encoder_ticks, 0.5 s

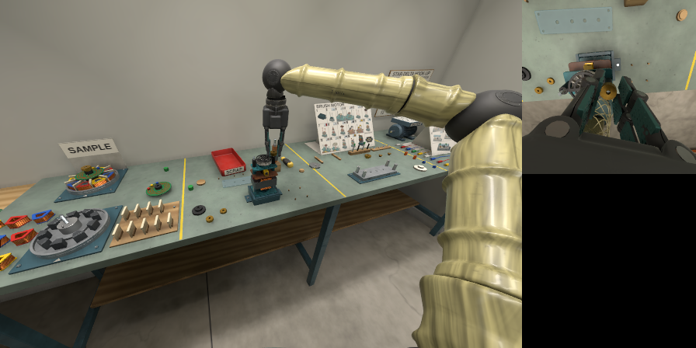R joints 127 48 74 104 116 96 -108, 684 -225 208, 1 0 -100, -31 -95 0, 24. Torso joints 429. Base. Head -15 33. Camera 136 -25 478, 81 -22 -54, -27 -96 0
3494,2598,2887,3231,3366,3140,816,24,429,0,0,2048,1872,2423

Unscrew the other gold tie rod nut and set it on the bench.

3449,2606,2946,3233,3349,3166,371,0,429,0,0,2048,1870,2423
